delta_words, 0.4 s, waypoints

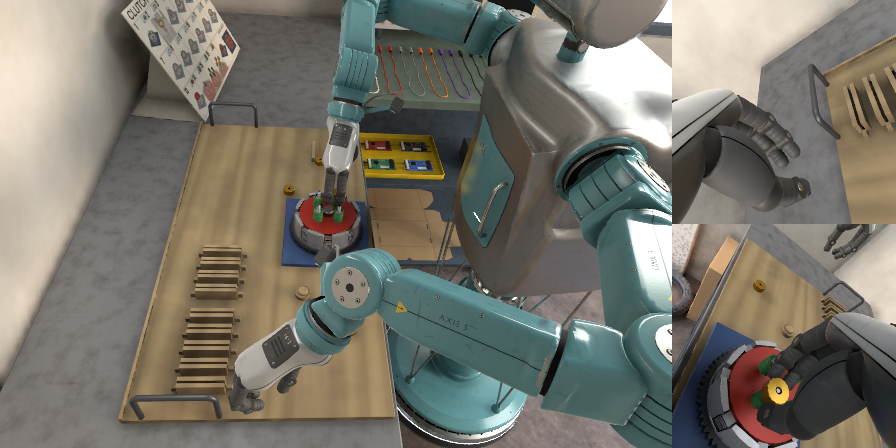R 53 591 659, 2 100 3, -29 4 -96, 25, tips 15 27 124, 24 67 125, 6 66 125. L -40 581 257, 0 100 0, 89 0 45, 21, tips 15 -29 125, 23 -64 126, 7 -65 126. Base. Camera 1552, 6 72 69, 100 -8 0

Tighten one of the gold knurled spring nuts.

R near 1 tipnear 1 ccw 39 tipright 1 close 10t500505500i499495500m500496500 L right 0 open 1t500500500m500501500 B500500500
